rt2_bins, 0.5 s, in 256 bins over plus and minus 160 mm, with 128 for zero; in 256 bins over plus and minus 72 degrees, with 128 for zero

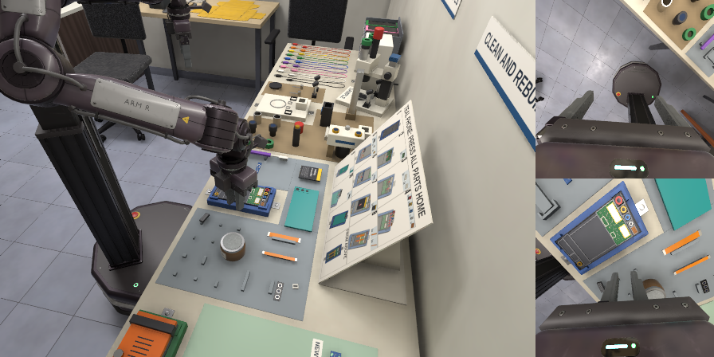R 300 -397 74, 0 0 -100, 53 -85 0, 21. L 268 148 237, 0 0 -100, 0 -100 0, 110. Base. Camera 200 -932 652, 24 70 -68, 95 -31 2

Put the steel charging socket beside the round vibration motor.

0 157 46 147 128 128 76 206 128 128 128 128 128 128 0 128 128 128
